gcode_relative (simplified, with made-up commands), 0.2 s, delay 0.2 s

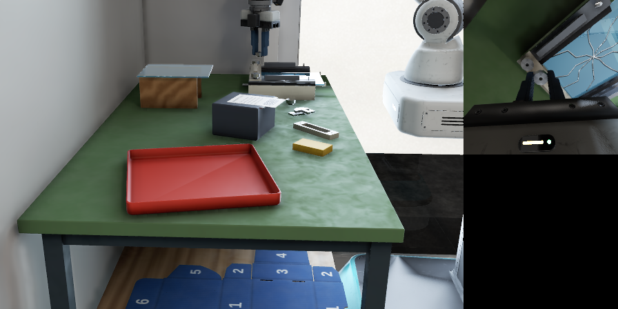R 525 -208 105, -1 0 -100, -86 51 1, 22. Base. Camera 428 1509 402, 10 -93 -34, -99 -11 0

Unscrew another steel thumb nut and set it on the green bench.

G91 G1 X32.7 Y8.6 Z-22.3 A-0.1 B-0.3 C-17.0 S16.6
